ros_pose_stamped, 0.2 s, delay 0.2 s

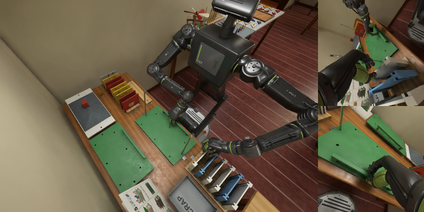R 345 50 35, -6 2 -100, 100 -1 -6, 7, tips 15 35 124, 24 57 125, 6 57 125, -10 43 56, -22 42 51. L 395 341 161, 41 -2 -91, -1 100 -3, 19, tips 15 -30 124, 24 -64 125, 6 -64 125, -10 -40 66, -21 -39 60. Base. Camera 779 336 939, -39 -42 -82, -76 64 4
right_pose: {position: {x: 0.3446, y: 0.0499, z: 0.0353}, orientation: {x: -0.711, y: -0.702, z: 0.012, w: 0.028}}
right_gripper: {position: 0.0073}
right_thumb: {thumb_x: 0.0154, thumb_y: 0.0347, thumb_z: 0.1241}
right_index: {index_x: 0.0241, index_y: 0.0567, index_z: 0.1252}
right_middle: {middle_x: 0.0065, middle_y: 0.0573, middle_z: 0.1250}
right_ring: {ring_x: -0.0099, ring_y: 0.0431, ring_z: 0.0559}
right_little: {little_x: -0.0217, little_y: 0.0416, little_z: 0.0513}
left_pose: {position: {x: 0.3950, y: 0.3409, z: 0.1614}, orientation: {x: -0.008, y: 0.978, z: -0.012, w: 0.207}}
left_gripper: {position: 0.0191}
left_thumb: {thumb_x: 0.0151, thumb_y: -0.0299, thumb_z: 0.1240}
left_index: {index_x: 0.0237, index_y: -0.0643, index_z: 0.1253}
left_middle: {middle_x: 0.0058, middle_y: -0.0638, middle_z: 0.1255}
left_ring: {ring_x: -0.0099, ring_y: -0.0400, ring_z: 0.0659}
left_little: {little_x: -0.0213, little_y: -0.0393, little_z: 0.0600}
base: {forward: 0.0000, left: 0.0000, turn_left: 0.000}

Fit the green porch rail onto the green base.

right_pose: {position: {x: 0.3451, y: 0.0494, z: 0.0352}, orientation: {x: -0.711, y: -0.702, z: 0.012, w: 0.028}}
right_gripper: {position: 0.0000}
right_thumb: {thumb_x: 0.0170, thumb_y: 0.0485, thumb_z: 0.1199}
right_index: {index_x: 0.0225, index_y: 0.0492, index_z: 0.1225}
right_middle: {middle_x: 0.0055, middle_y: 0.0505, middle_z: 0.1215}
right_ring: {ring_x: -0.0100, ring_y: 0.0433, ring_z: 0.0556}
right_little: {little_x: -0.0212, little_y: 0.0413, little_z: 0.0518}
left_pose: {position: {x: 0.3961, y: 0.3397, z: 0.1562}, orientation: {x: -0.003, y: 0.979, z: -0.010, w: 0.204}}
left_gripper: {position: 0.0200}
left_thumb: {thumb_x: 0.0152, thumb_y: -0.0297, thumb_z: 0.1240}
left_index: {index_x: 0.0237, index_y: -0.0644, index_z: 0.1253}
left_middle: {middle_x: 0.0058, middle_y: -0.0640, middle_z: 0.1255}
left_ring: {ring_x: -0.0107, ring_y: -0.0401, ring_z: 0.0662}
left_little: {little_x: -0.0211, little_y: -0.0393, little_z: 0.0601}
